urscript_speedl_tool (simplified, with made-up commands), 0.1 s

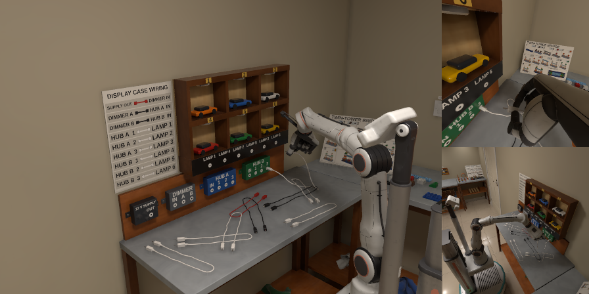R 320 629 1781, -38 88 28, 63 3 77, 0, tips 24 53 154, 28 80 157, 9 64 89, -14 61 79, -31 59 72. Base. Camera 835, -1 31 95, 100 4 0

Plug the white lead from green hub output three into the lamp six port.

speedl(in_tool([0.137, 0.061, 0.008, -0.36, 0.21, 0.54]), a=5)
rq_move(255)
set_thumb([0.000, 0.000, 0.000])
set_index([0.000, 0.000, 0.000])
set_middle([0.000, 0.000, 0.000])
set_ring([0.000, 0.000, 0.000])
set_little([0.000, 0.000, 0.000])
set_base([0.000, 0.000, 0.00])
